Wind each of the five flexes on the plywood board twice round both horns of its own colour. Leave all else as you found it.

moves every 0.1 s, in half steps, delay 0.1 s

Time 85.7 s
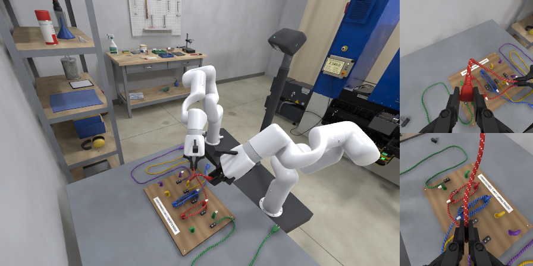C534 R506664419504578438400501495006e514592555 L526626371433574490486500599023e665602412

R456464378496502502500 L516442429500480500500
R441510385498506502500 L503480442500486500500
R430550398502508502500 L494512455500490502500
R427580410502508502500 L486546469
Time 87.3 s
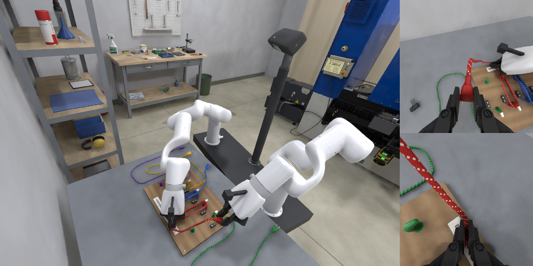C534 R490704367503579439400500496006e504637504 L537653348437574475462500593023e662599419

R563478489498492500500 L566484501502490496500e545542544
R559466509498492500500 L565476519505492490500e544546546
R556460525500492500500 L562472531507494485500e539544541
R543464542500494500500 L555470545507498483500
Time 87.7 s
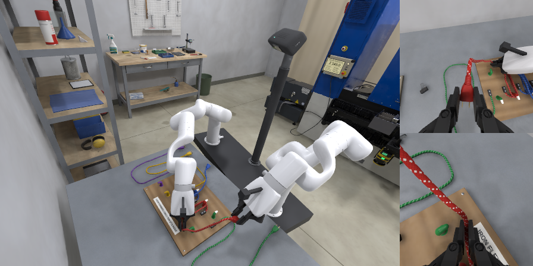C534 R501698368505579438400499491006e505631506 L550649351443577473457500590023e670609429

R536474549 L549474544507500485500
R521492536 L530484530505500488500
R509496515 L511494513
L500498502502502498500
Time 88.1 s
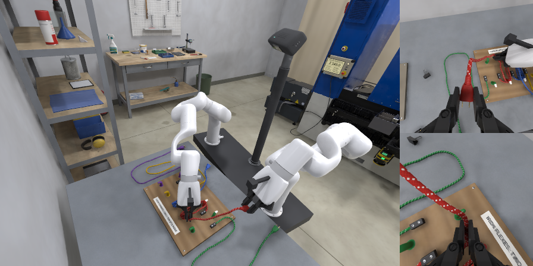C534 R505695374506579438401499490006e505623511 L557645357449582475456501590023e674614433

hold
hold
hold
R504498500
R504498500500500500520
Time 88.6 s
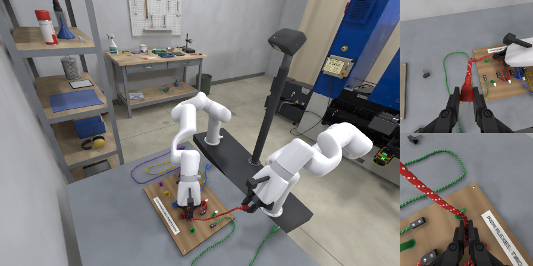C534 R505695375506579439401500490006e505623511 L557645358449582476457500590023e674614433

hold
hold
hold
R495496508
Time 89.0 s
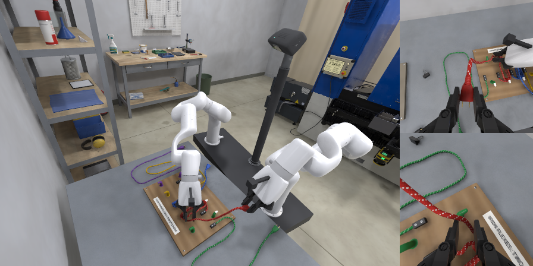C534 R506695375506579439401500490026e505623511 L557645357449582476457500590023e674613433

R496486522
R495476538 L500500502
R496472548
R497478542 Le505502490
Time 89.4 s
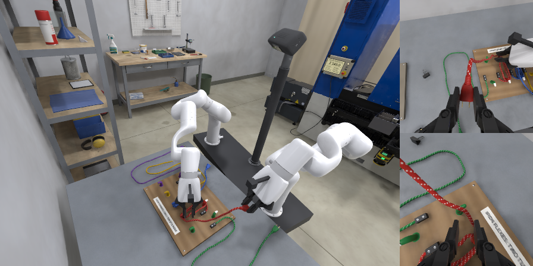C534 R505691380506579438401499490026e504617517 L557645358449582476457500590023e674614433

R496486522 Le512508477
Le519512467
R497490514 L513492513505496492500e516512477
R485472535 L533486533511492483500
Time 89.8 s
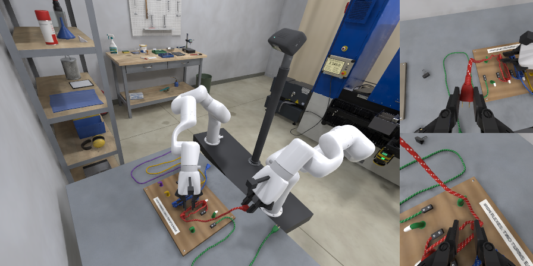C534 R504689384506579439401500490026e504614520 L557645358449583476457500590023e677616428

R462452543500506500500 L546476550520488472500
R443446536500512498500 L552478556529486462500
R436446523500514498500 L553486570530484456500
R436452517500512498500 L555498589526482456500
